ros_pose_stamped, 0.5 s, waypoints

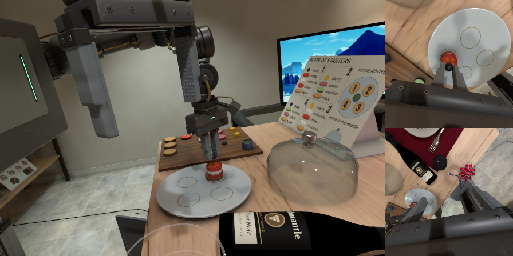R 431 -213 305, 0 0 -100, -64 -77 0, 110. L 506 141 82, 0 0 -100, -81 -58 0, 19. Base. Camera 464 -451 349, 0 95 -30, 99 -5 -15
right_pose: {position: {x: 0.4309, y: -0.2129, z: 0.3051}, orientation: {x: -0.940, y: 0.342, z: 0.001, w: 0.001}}
right_gripper: {position: 0.1100}
left_pose: {position: {x: 0.5063, y: 0.1407, z: 0.0821}, orientation: {x: -0.890, y: 0.456, z: 0.000, w: 0.001}}
left_gripper: {position: 0.0189}
base: {forward: 0.0000, left: 0.0000, turn_left: 0.000}

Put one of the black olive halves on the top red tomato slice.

right_pose: {position: {x: 0.4309, y: -0.2127, z: 0.3051}, orientation: {x: -0.940, y: 0.342, z: 0.001, w: 0.001}}
left_pose: {position: {x: 0.5066, y: 0.1409, z: 0.0608}, orientation: {x: -0.890, y: 0.456, z: 0.001, w: 0.000}}
left_gripper: {position: 0.0160}
base: {forward: 0.0001, left: 0.0000, turn_left: 0.000}
